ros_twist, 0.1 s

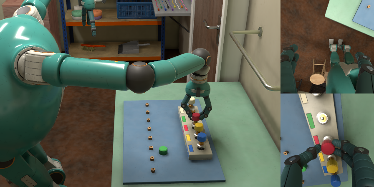R 605 -297 98, 0 0 -100, 90 -44 0, 24, tips 0 -21 145, 12 19 146, -12 21 146. L 323 207 313, 0 0 -100, 0 -100 0, 126, tips 0 75 145, 12 -74 147, -12 -74 147. Base. Camera -6 -1393 880, 29 82 -49, 94 -33 0

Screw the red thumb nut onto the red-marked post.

right_twist: {linear: {x: 0.003, y: -0.007, z: -0.001}, angular: {x: -0.01, y: 0.00, z: -2.12}}
right_gripper: {position: 0.008}
right_thumb: {thumb_x: 0.000, thumb_y: 0.011, thumb_z: 0.000}
right_index: {index_x: 0.000, index_y: -0.026, index_z: -0.003}
right_middle: {middle_x: 0.000, middle_y: -0.020, middle_z: 0.000}
left_twist: {linear: {x: 0.000, y: 0.000, z: 0.000}, angular: {x: 0.00, y: 0.00, z: 0.00}}
left_gripper: {position: 0.126}
left_thumb: {thumb_x: 0.000, thumb_y: 0.000, thumb_z: 0.000}
left_index: {index_x: 0.000, index_y: 0.000, index_z: 0.000}
left_middle: {middle_x: 0.000, middle_y: 0.000, middle_z: 0.000}
cmd_vel: {linear: {x: 0.000, y: 0.000}, angular: {z: 0.00}}
